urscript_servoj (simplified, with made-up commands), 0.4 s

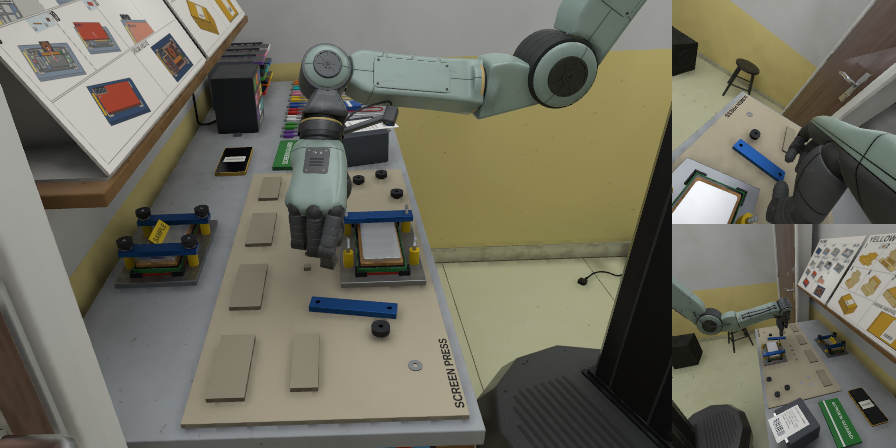R joints 14 25 74 37 -89 -73, 651 -13 77, -1 2 -100, 48 88 2, 19, tips 22 30 128, 23 83 130, 8 52 89, -13 48 80. Torso joints 731. Base. Camera 853 602 504, -28 -82 -50, -94 34 -3
servoj([0.2486, 0.4328, 1.2835, 0.6419, -1.5478, -1.2777])
rq_move(213)
set_thumb([0.022, 0.030, 0.128])
set_index([0.023, 0.083, 0.130])
set_middle([0.008, 0.052, 0.089])
set_ring([-0.013, 0.048, 0.080])
set_torso([0.731])
set_base([0.000, 0.000, 0.0000])

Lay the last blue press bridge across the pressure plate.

servoj([0.1887, 0.4565, 1.1450, 0.6320, -1.3887, -1.2822])
set_thumb([0.022, 0.029, 0.129])
set_index([0.022, 0.083, 0.130])
set_middle([0.008, 0.053, 0.089])
set_ring([-0.013, 0.048, 0.079])
set_base([0.000, 0.000, 0.0007])
